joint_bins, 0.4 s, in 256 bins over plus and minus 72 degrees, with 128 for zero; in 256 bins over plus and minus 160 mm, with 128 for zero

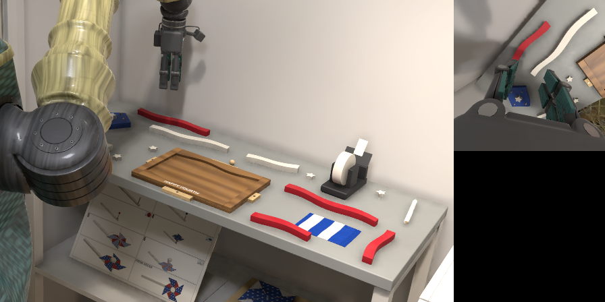R joints 124 -10 -16 65 22 -60 73, 961 -209 150, 5 0 -100, -99 -10 -5, 52. Torso joints 615. Camera -892 -555 782, 91 8 -40, 13 -99 10

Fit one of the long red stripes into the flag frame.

112 127 121 109 132 126 156 118 128
